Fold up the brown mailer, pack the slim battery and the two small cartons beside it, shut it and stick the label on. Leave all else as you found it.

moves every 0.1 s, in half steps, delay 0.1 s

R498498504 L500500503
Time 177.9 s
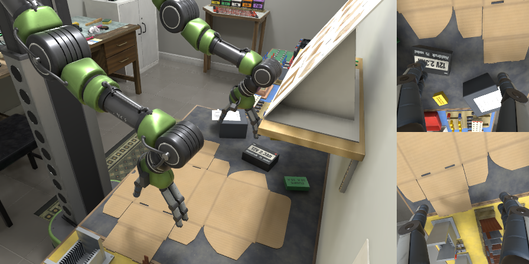C534 R480637373500600500583500445126t500425646i512574647m488574647e427551410 L540637465500600500417500555126t500575645i512426647m488426647e489551502

L500500503 B501496504
B502484514
B504469527
B506457538
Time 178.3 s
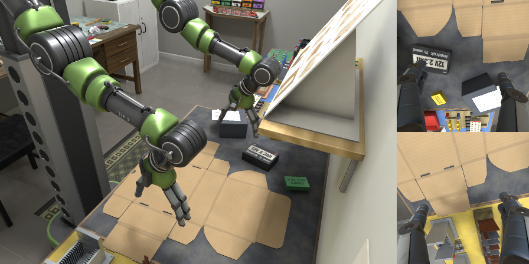C534 R482636373500600500585500447126t500425646i512574647m488574647e428551409 L540637467500600500415500553126t500575645i512426647m488426647e488551501

B508451543
B508451543
B507457539
B505468529
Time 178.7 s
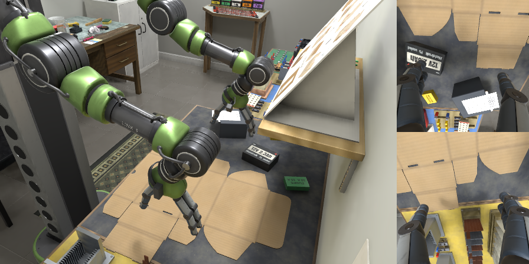C534 R488637365500600501591500458126t500425646i512574647m488574647e431551396 L534636465500600501409500542126t500575645i512426647m488426647e479551495

B503483516
hold
hold
hold
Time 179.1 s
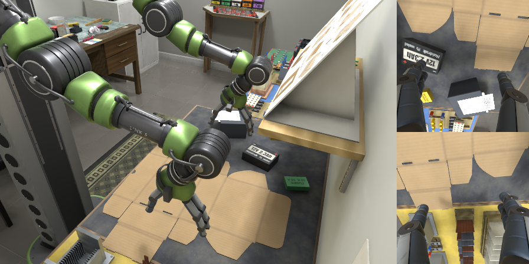C534 R492637365500600500592500462126t500425646i512574647m488574647e433551391 L534637467500600500408500538126t500575645i512426647m488426647e476551493

hold
hold
hold
hold
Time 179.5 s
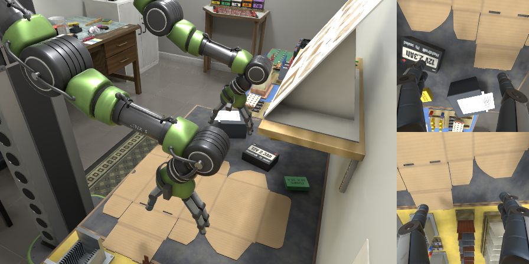C534 R491637365500600500592500462126t500425646i512574647m488574647e433551391 L533637467500600500408500538126t500575645i512426647m488426647e476551493

hold
hold
hold
hold
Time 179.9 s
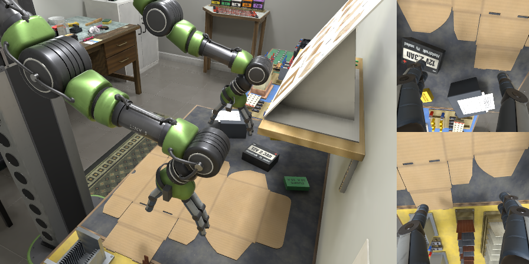C534 R491637365500600500592500462126t500425646i512574647m488574647e433551391 L534637467500600500408500538126t500575645i512426647m488426647e476551493

hold
hold
R489510505502514499500t500505500i500495500m500495500 L489512505497486500500t500495500i500505500m500505500
R480520509502528496500t500512500i500488500m500488500 L481522511494472499500t500488500i500512500m500512500
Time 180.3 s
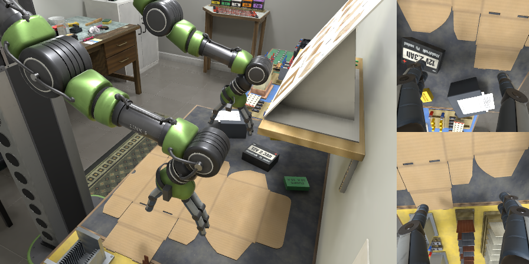C534 R491637365500600500592500461126t500425646i512574647m488574647e433551391 L533637466500600500408500538126t500575645i512426647m488426647e476551493

R470528514504538495500 L473532514493460500500t500488500i500512500m500512500
R466530514505544494500t500511499i500490499m500490499 L469532515491458501500t500489500i500511500m500511500
R464528515507544495500t500511499i500489499m500489499 L466530511491456501500t500489500i500511500m500511500
R465526517508546497500t500511500i500489500m500489500 L465528513492456503500t500489500i500511500m500511500
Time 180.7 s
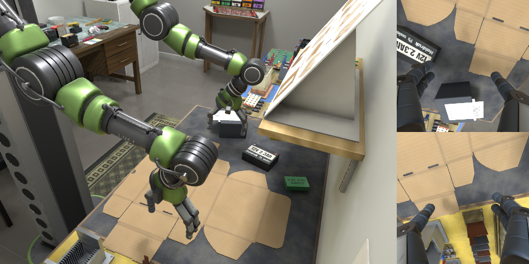C534 R487641366503600502583499444103t500439646i512560647m488560647e427556391 L530641468500600497402501519104t500561646i512440647m488440647e472555496

R465524517509544499500t500512500i500488500m500488500 L464526511492456506500t500489500i500511500m500511500
R465522520510544500500t500513500i500487500m500487500 L462524512492456506500t500489500i500511500m500511500
R465520523512544499500t500512500i500488500m500488500 L461522510491456509500t500489500i500511500m500511500
R463516524513544501500t500512500i500488500m500488500 L458520510491456509500t500489500i500511500m500511500
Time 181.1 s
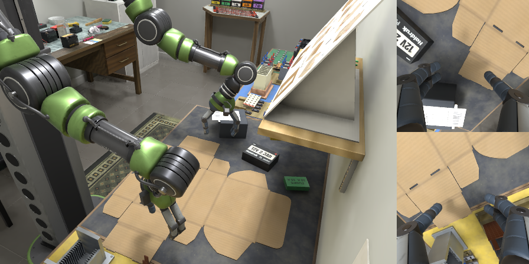C534 R482645368504600506566502425074t500454645i512545646m488545646e420561392 L524645469499600493400499494077t500547646i512454647m488454647e466561501

R462512526513544501500t500512500i500488500m500488500 L457516508492456510500t500489500i500512500m500512500
R461510528514544502500t500512500i500488500m500488500 L455514509492456513500t500488500i500512500m500512500
R459508529515544504500t500512500i500488500m500488500 L454510508492458513500t500488500i500512500m500512500
R460506530515542504500t500512500i500488500m500488500 L454508508492458516500t500487500i500513500m500513500
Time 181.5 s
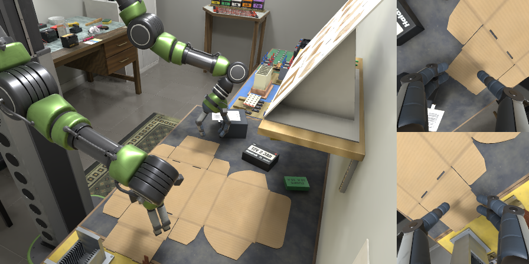C534 R476647372506599512546508412046t500468646i512531647m488531647e411566393 L517647470496599488405492470050t500534646i512467647m488467647e459566505

R460504530512536504500t500503500i500498500m500498500 L454506508492464510500t500497499i500503499m500503499
R462502529510532500500t500511497i500492498m500492498 L454504508493468507500t500489497i500509498m500509498
R464502525509534499500t500502500i500499500m500499500 L457504508493466505500t500497500i500502500m500502500
R466500521509540499500t500511497i500491498m500491498 L461502508492460506500t500489497i500508498m500508498
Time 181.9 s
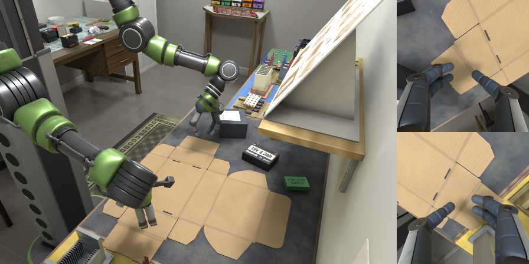C534 R470648377507598518527515405027t500479644i512523646m488523646e402571396 L509648471493598483413485452029t500523644i512477646m488477646e451570509

R467500519510544500500t500499501i500499501m500499501 L465502510492456506500t500500501i500501501m500501501
R468500517510546500500t500505499i500496499m500496499 L467502509493454507500t500495499i500504499m500504499
R468500517510546500500t500496502i500501501m500501501 L466502511493454507500t500489496i500509497m500509497
R468500517510546500500 L466502511493454507500t500499500i500501500m500501500
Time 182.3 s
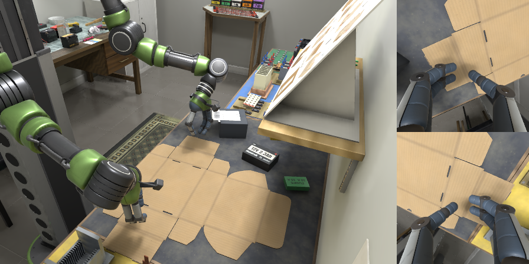C534 R465648379512597521503520402019t500483644i512519646m488519646e393574401 L504648472494597478428481434020t500518644i512481646m488481646e440574512

R467500519510546500500 L463504514492454506500t500506502i500497502m500497502
R465502520510546500500 L462504512492454506500
R463502521510546500500 L459504512491454509500t500505502i500497501m500497501
R462502522512546499500 L460502513491454509500
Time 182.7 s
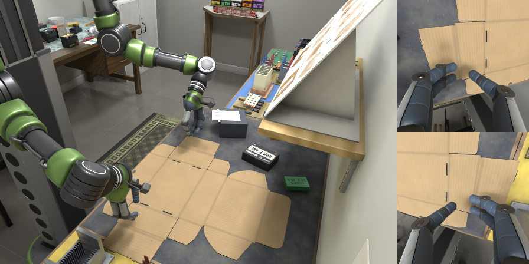C534 R460647382517596522479526406023t500479646i512520646m488520646e383577406 L498648473497596473448475419023t500520645i512480647m488480647e429577515

R462500522512546499500 L459504512491454509500
R462502522510546500500 L460504513493452507500
R462502522510546500500 L458506513493452507500
R462502522511548502500 L458506513493454507500
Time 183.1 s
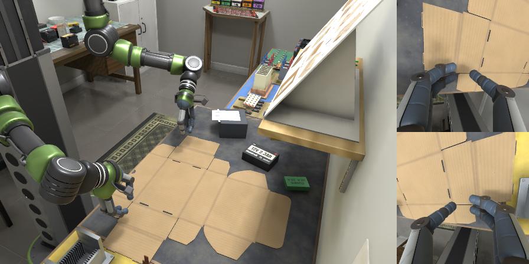C534 R454647385523594523456531416023t500479646i512520646m488520646e373578414 L492648474500595468472470409024t500521646i512480647m488480647e417578517

R463504524511548502500 L459506512491454509500
R465504523511546502500 L459508512491454509500
R466508521510546503500 L461510510494454509500
R467510523510544503500 L463514509494456509500
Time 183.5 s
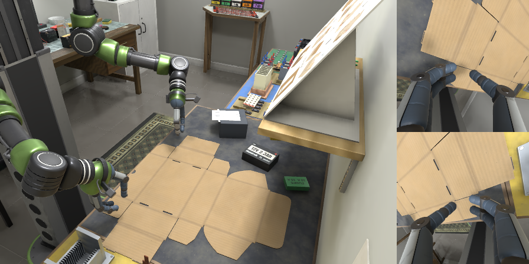C534 R449648388528593522435536433023t500479646i512520646m488520646e363577422 L485648476504593465497465406024t500521646i512480647m488480647e404577517

R472516522507538503500 L467520506496462508500
R476522522506528501500 L471524504496472505500
R485520518503518500500 L480522502498482504500
hold
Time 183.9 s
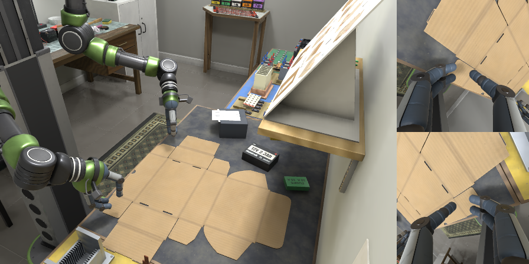C534 R444651391532593520422538449023t500479646i512520646m488520646e356575430 L480651476508593464518463409024t500521646i512480647m488480647e394576517

hold
hold
hold
hold
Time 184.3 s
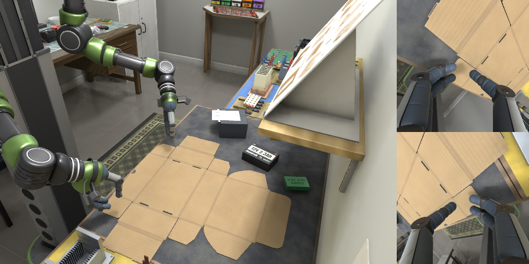C534 R444651392532593520421538451023t500479646i512520646m488520646e355575431 L479652476508593464520463409024t500521646i512480647m488480647e393576517

hold
hold
R502502506 L500504507
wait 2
L501504504
hold
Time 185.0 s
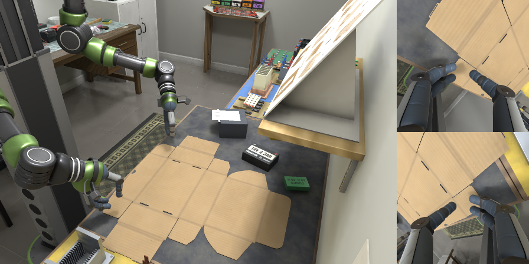C534 R444651392532593520422537451023t500479646i512520646m488520646e355575431 L479652476508593464520463409024t500521646i512480647m488480647e393576517

hold
R501504504 L501506504
R501514504e513516498 L501516504e490512510
R501528504e513532498 L501530504e490526510
R501538504e513542498 L500540503e489536508
R501534504e513538498 L500536503e489532508
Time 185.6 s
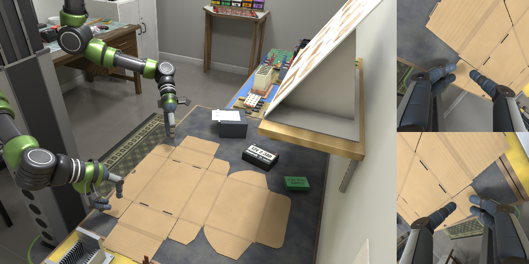C534 R444654392532593520422537451023t500479646i512520646m488520646e355578431 L479655477508593464520463409024t500521646i512480647m488480647e393579517

hold
hold
hold
hold
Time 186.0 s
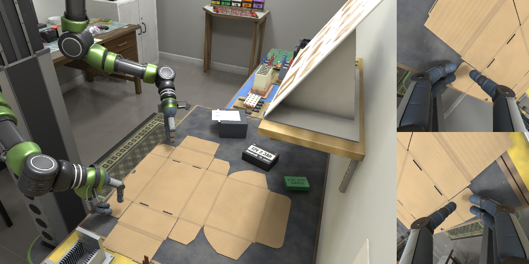C534 R444657392532593520422537451023t500479646i512520646m488520646e355581431 L479658476508593464520463409024t500521646i512480647m488480647e393581517

R501504502 L501506504
R503508500 L501510504
R504512499 L501514504
R506514501 L502516503
R504516502 L501518502
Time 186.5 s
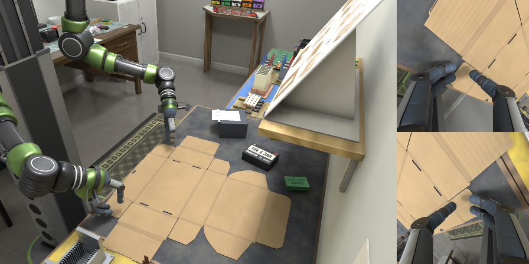C534 R444658392532593520422537451023t500479646i512520646m488520646e355581430 L479659477508593464520463409024t500521646i512480647m488480647e394582517

R502516503 L500518503
R501516504 L500518503
R501516504 L501518504
R500516503 L501520504
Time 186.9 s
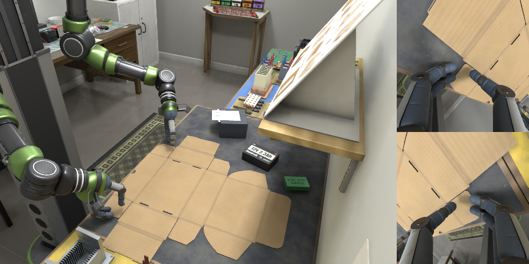C534 R444661392532593520421537451023t500479646i512520646m488520646e356581430 L479661476508593464520463409024t500521646i512480647m488480647e394582517

R501514502 L501518504
hold
R501498504 L500500503
Rm500502501
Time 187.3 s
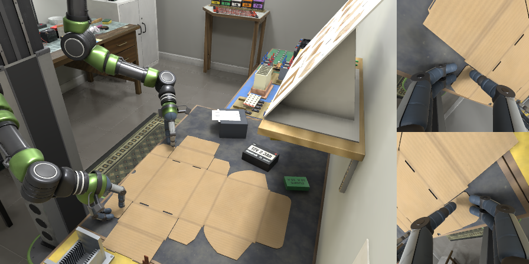C534 R444662392532593520422538451023t500479646i512520646m488519646e357582429 L479663477508593464520463409023t500521646i512481646m488481646e395582517

Li500498501m500498501
hold
hold
hold
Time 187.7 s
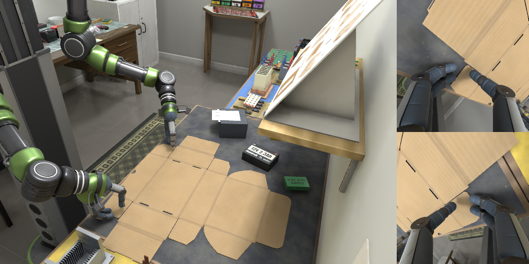C534 R444662392532593520421537451024t500479646i512520646m488520647e356582429 L479663476508593464520463409024t500521646i512480647m488480647e395582517

R501506502 L499504498
R502510503 L499504491
R502514503500498500500 L495504486
R502516503 L494504485
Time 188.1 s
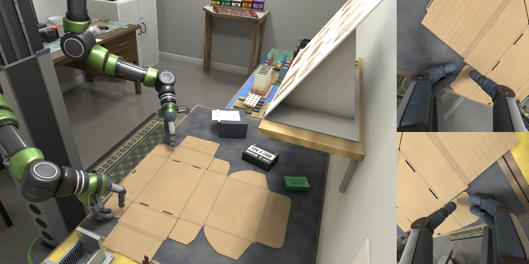C534 R444662392532593520422538451023t500479646i512520646m488519646e357582429 L479663476508593464520463409024t500521646i512480647m488480647e395582517

R502516503 L495504489
L494504492498500501500m500502500
Rm500505503 L495500496m500505500
L495494496m500506499
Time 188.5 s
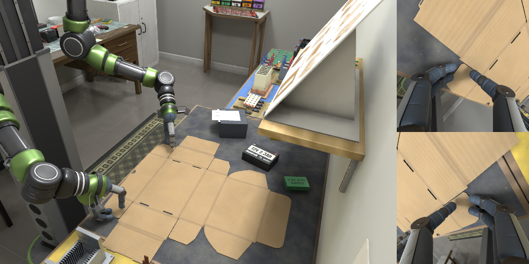C534 R444663392531593520422537450022t500479646i512519646m488517644e357582428 L479662474509593464520463409026t500521646i512480647m488476647e394582518

Ri500501501m500507504 L495488496498500504500m500507499
Ri500502501 L497480495499500506500m500510498
Rm500509504 L498474494m500512497
Ri500503501m500509505 L496468491496500505500m500513497
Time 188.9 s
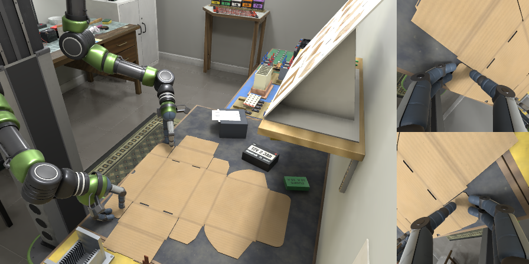C534 R444663391531593520422537450021t500479646i512519646m488516645e357582428 L478660473507593464520463409028t500521646i512480647m488473648e394582518

Rm500510505 L494466487490500507500m500515496
Rm500511505 L492464481486498508500m500516495
L490466475481498508500m500518495
Rm500512505 L485470469480498509500m500519495
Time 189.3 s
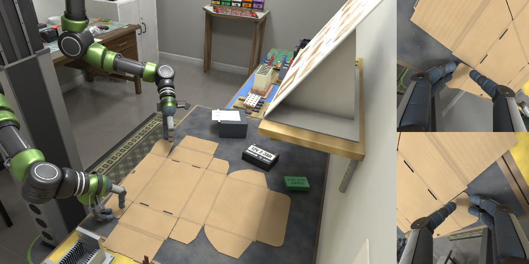C534 R444663391531593520422537450022t500479646i512520647m488517645e358582428 L478654472505592461520461410028t500521646i512480647m488473648e392581519

Rm500513505 L484478460481498508500m500519495
L481490452m500518496
Ri500499500m500514505 L480502443498498501500
L477508440507500500500m500497502
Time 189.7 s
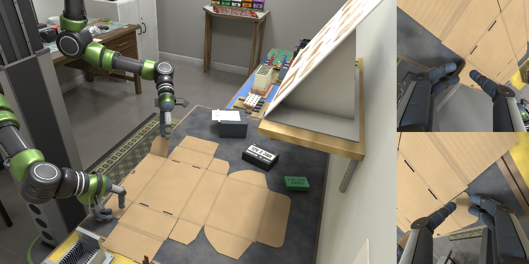C534 R444663391531593520422537450022t500479646i512520647m488516646e357582428 L475649465501589454523455414019t500521646i512480647m488491643e391581520

Rm500516505 L473508438514500495500m500489504
Ri500501500m500517505 L472508436515500490500m500488504
Rm500518505 L472516439512500486500
Rm500518505 L475524444508500487500
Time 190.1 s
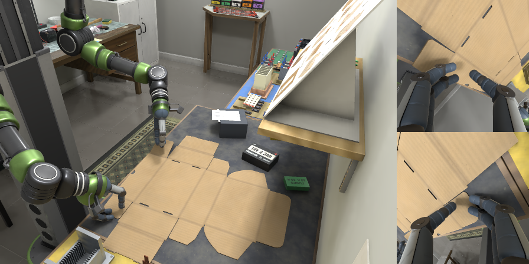C534 R444663391531593520422537450022t500479646i512520647m488516646e357582428 L471650456503591459522460411022t500521646i512480647m488484646e390580525

Rm500519505 L479536453
Rm500519505 L485542464502500496500
Ri500499500m500520505 L490544473
Rm500521505 L495544482
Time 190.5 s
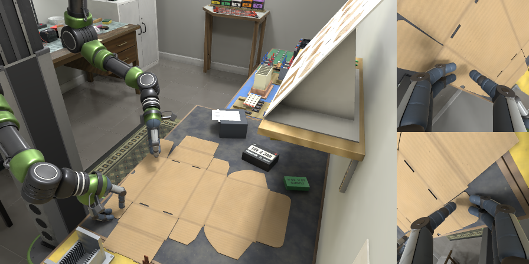C534 R444662391531593520422537450022t500479646i512521647m488517646e357582428 L467654448508593463520462410024t500521646i512480647m488481647e392580530

L496546488
Rm500522505 L497544492
L499534496
L500522500
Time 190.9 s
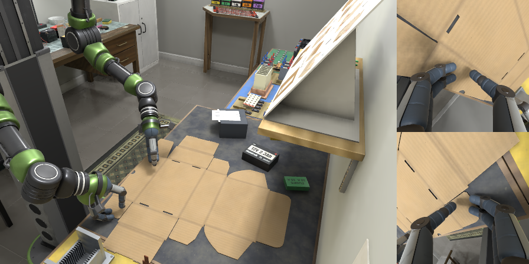C534 R444662391531593520422537450023t500479646i512520647m488518646e357582428 L466661445508593463520462410024t500521646i512480647m488481647e396581530

Rm500523505
hold
Rm500524505 Lm500498501
hold
Rm500525505 L505496507500500503500m500497501
Ri500499499 L509472516498500504500
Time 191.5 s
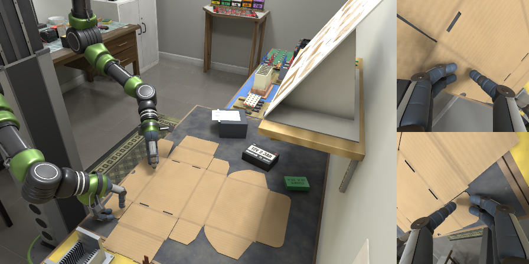C534 R444662391532593520422537450023t500479646i512520647m488518646e357582428 L466662444509593463520462409023t500521646i512481646m488482646e396581530

Rm500526504 L519456541495500506500i500498501m500497501
L532450573493500507500m500499500
Rm500527505 L541460600491498509500i500501500m500501500
Rm500527505 L547470616492498510500i500501500
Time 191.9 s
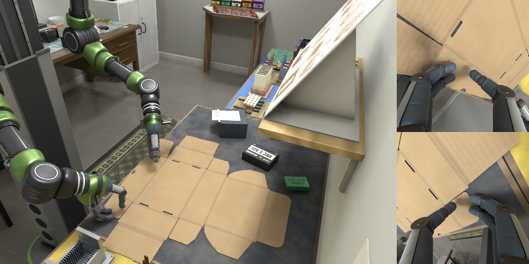C534 R445662391532593520422538450023t500479646i512521646m488518646e357582428 L468655451506592461521460411025t500521646i512479647m488479647e391581527

L549482622492498510500
Rm500528505 L550494624494498509500
Ri500498500 L544516604494498509500
L531540571496500508500
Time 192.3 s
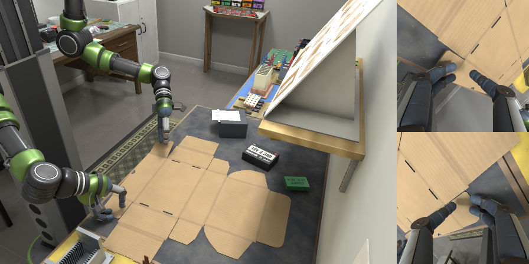C534 R445662391532593520422538450023t500479646i512521646m488518646e357582428 L475652467502590457524457413024t500521646i512480647m488480647e391581520

Rm500529505 L515550531497500507500
L499542496
Rm500529505 L490520475
Ri500497500m500530505 L487500468
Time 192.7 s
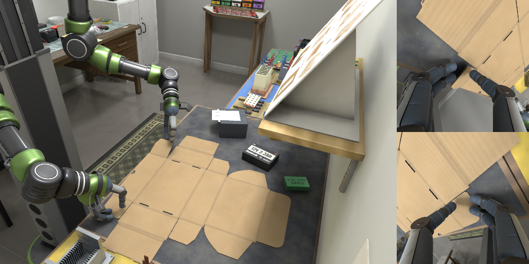C534 R445662391532593520422537450024t500479646i512521647m488519646e357582428 L478658475499589454526456414024t500521646i512480647m488480647e397582516

L485484469
L487474468
Ri500496499 L486470463
Rm500531505 L484468460500500497500
